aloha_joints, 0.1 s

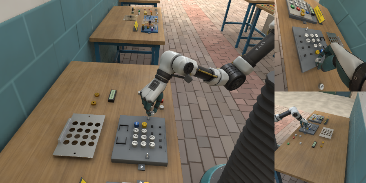R joints 29 12 89 21 -82 -14, 578 -278 72, 0 0 -100, 97 26 0, 7, tips 15 31 124, 15 62 126, 7 45 63, -10 43 56, -22 42 51. Torso joints 402. Base. Camera 914 244 608, -37 -73 -58, -90 44 2
[0.507, 0.205, 1.553, 0.364, -1.424, -0.238, 0.08, 0.015, 0.031, 0.124, 0.015, 0.062, 0.126, 0.007, 0.045, 0.063, -0.010, 0.043, 0.056, -0.022, 0.042, 0.051, 0.402, 0.000, 0.000, 0.000]

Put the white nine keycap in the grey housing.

[0.572, 0.079, 1.458, 0.238, -1.392, -0.249, 0.00, 0.016, 0.041, 0.121, 0.017, 0.052, 0.123, 0.007, 0.045, 0.063, -0.010, 0.044, 0.056, -0.022, 0.042, 0.051, 0.402, 0.000, 0.000, 0.000]
